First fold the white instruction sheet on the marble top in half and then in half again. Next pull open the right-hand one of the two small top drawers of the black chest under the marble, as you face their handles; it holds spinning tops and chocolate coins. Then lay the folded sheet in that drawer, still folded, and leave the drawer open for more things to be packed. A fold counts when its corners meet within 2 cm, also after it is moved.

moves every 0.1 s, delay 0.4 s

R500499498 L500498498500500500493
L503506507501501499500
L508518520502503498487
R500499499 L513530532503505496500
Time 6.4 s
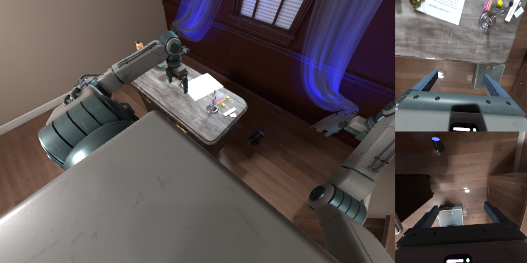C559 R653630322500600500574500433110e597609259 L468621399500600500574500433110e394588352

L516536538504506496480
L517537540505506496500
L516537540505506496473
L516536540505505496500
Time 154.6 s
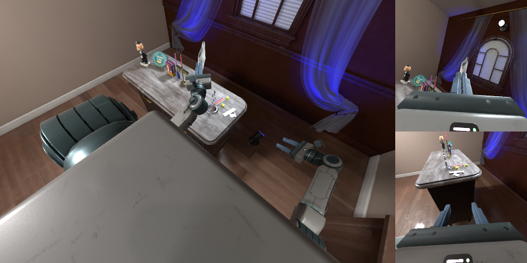C559 R610665341445543571579500561050e579635235 L496592406502478598599487495002e431642302

L493515491508500521500
L493515491508500522500
L493517490508500522500
L492519489507501521500
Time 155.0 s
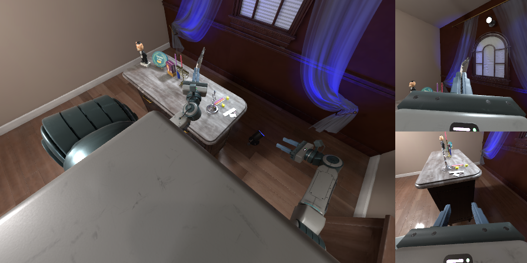C559 R610665341445543571579500561050e579635235 L494597403508471595599510495002e420640298

L491526488505503521500
L490531487504505522500
L489535486502506522500
L489537485502506522500
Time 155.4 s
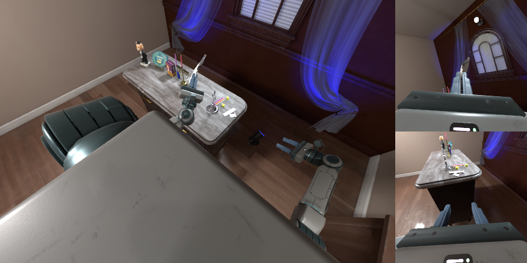C559 R610665341445543571579500561050e579635235 L491603400517465592593538497002e411636296

L489537485501506522500
L489538485501505522500
L489538485501506522500
L489539485501506522500
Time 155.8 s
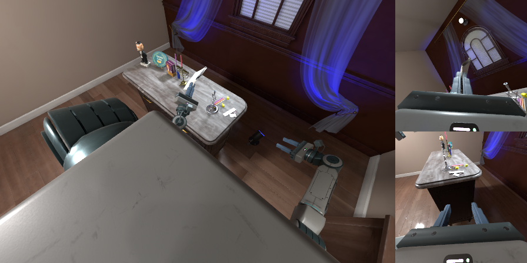C559 R610665341445543571579500561050e579634235 L488614396531468589580560494002e400630293

L488539485501506523500
L488539485502506522500
L488539485502506522500
L488539485502506522500
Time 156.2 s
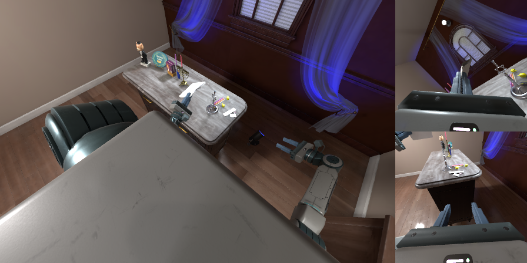C559 R610665341445543571579500561050e579634235 L485626392543475587564576491002e390623291

L488539485501506523500
L488539485501506523500
L487539485501506522500
L488539485501506522500
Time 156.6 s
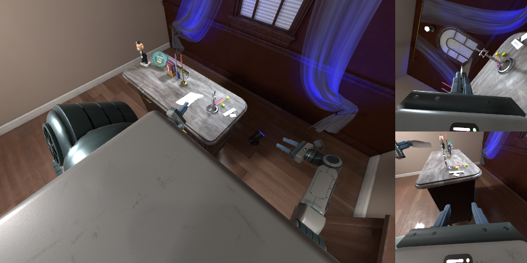C559 R610665341445543571579500561050e579634235 L480641387555488583538592488002e383617290

L489539486501505521500
L491538488501505519500
L493536492502503512500
L495533494
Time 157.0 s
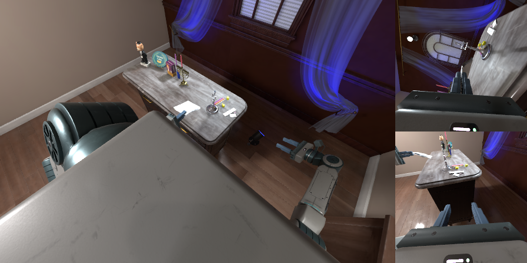C559 R610665341445543571579500561050e579634235 L476655382562503579512599488002e379614288

L497532497
L499531498501500500500
L500531498501500499500
L501529498
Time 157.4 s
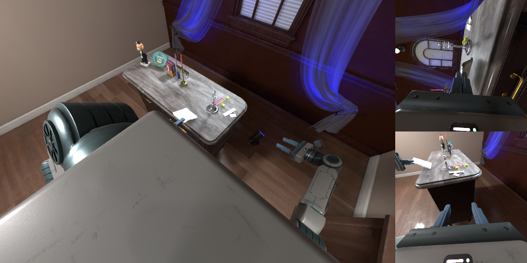C559 R611665341445543571579500561050e579634235 L473668379564514576492599489002e379614286

L501520498501500499500
L500510499
hold
hold
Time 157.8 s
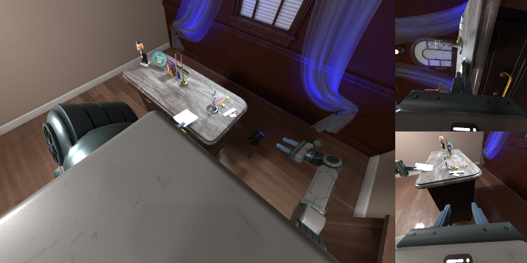C559 R611665341445543571579500561050e579634235 L473679378564513576492599490002e386620282

hold
hold
hold
L501498499
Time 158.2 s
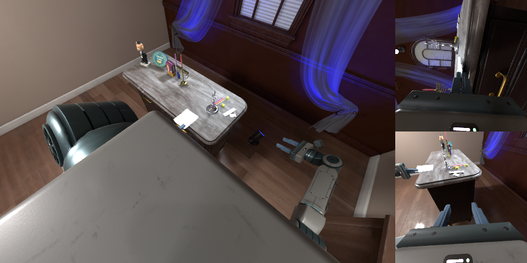C559 R610665341445543571579500561050e579634235 L473683378564511576493599491002e390624281

R501499498 L501498498
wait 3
L501499500
L502499501500500500520
hold
hold
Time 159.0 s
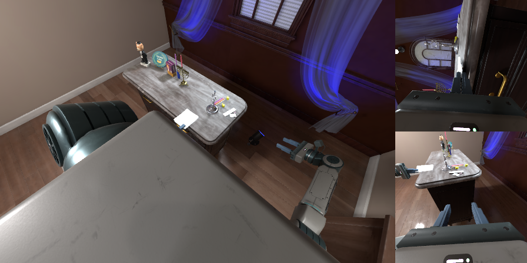C559 R611665341445543571579500561050e579634235 L473683378564512576493599491002e390624280

hold
hold
hold
L500498499500500500513
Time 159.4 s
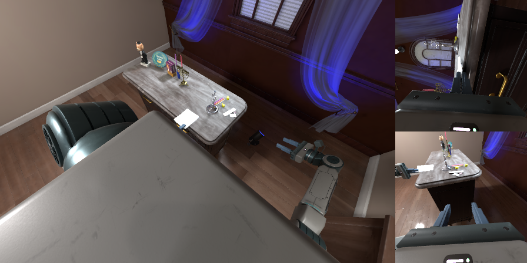C559 R611665341445543571579500561050e579634235 L474683379564512576493599491002e390624281

L500497499
L500496499500500500512
L500495499
L500495499500500500513
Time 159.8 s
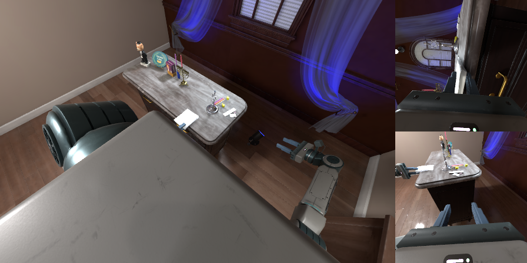C559 R611665341445543571579500561050e579634235 L474683379564512576493599491022e390624281

L500495499
L500495499
hold
L500497499
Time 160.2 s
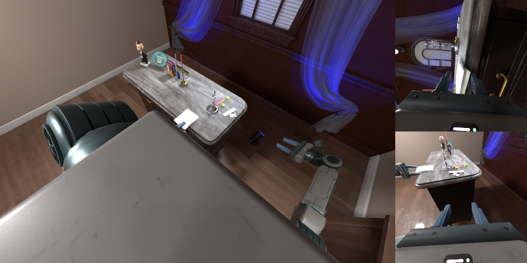C559 R611665341445543571579500561050e579634235 L474682379564512576493599491047e390624281

hold
hold
L493498491
L486498483501500500500
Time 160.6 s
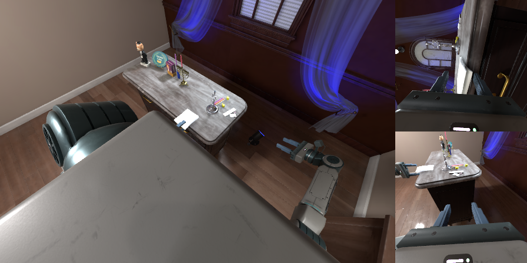C559 R611665341445543571579500561050e579634235 L474681379564512576493599491060e389623281

L480498477
L479498476501500500497
L480501478499498501500
L483504482497496502494
L486508487494492503500
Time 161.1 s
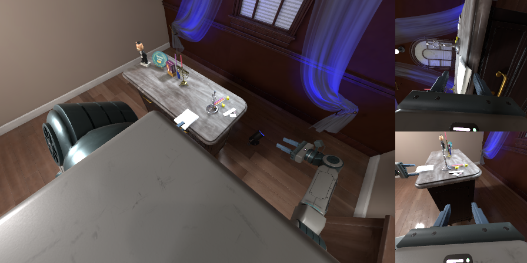C559 R611665340445543571579500561050e579634235 L472681377564512576493599491060e387622280

L489511491492488504496
L491512495491486505500
L492513497491485506496
L493513498490486506500
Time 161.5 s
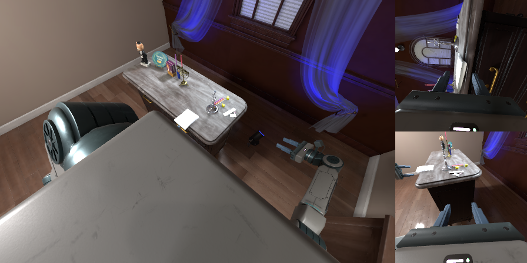C559 R611665341445543571579500561050e580634235 L465682369562514577491599489054e383618275

L494515499490486505496
L494516501490487505500
L495519504491488506500
L496524508493491508500
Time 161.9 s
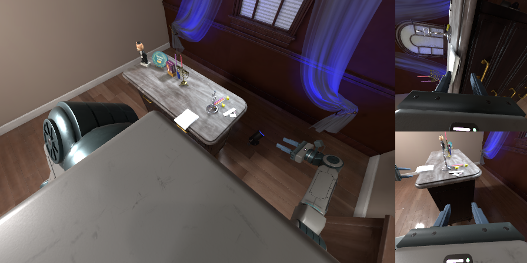C559 R611665341445543571579500561050e579634235 L462686368550524584489597479046e384618270

L497530513494495510500
L499535520497500511500
L501538526498505511497
L502540530500507511497
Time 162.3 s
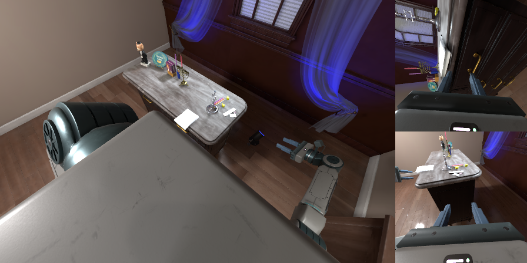C559 R611665341445543571579500561050e579634236 L460692369533537587487593465042e388621268

L502538530500508510500
L501527520500506507500
L500513510
hold
